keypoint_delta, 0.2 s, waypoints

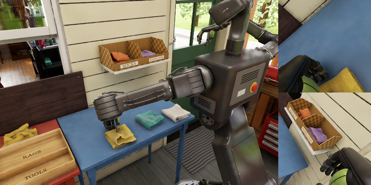R 418 299 1268, -24 97 8, -90 -25 36, 25, tips 15 27 125, 21 66 125, 4 67 125, -13 67 121, -28 69 109. L -154 712 901, 8 99 -13, 60 -15 -79, 32, tips 15 -23 124, 21 -70 126, 4 -70 126, -12 -71 121, -27 -73 110. Base. Camera 1536, -1 46 89, 100 2 0

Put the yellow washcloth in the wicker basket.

R500500500500500500500500500t500499500i500500500m500500500l500500500 L501501497494501510508497493t500495500i500506500m500506500r500504500l500505500 B500500500
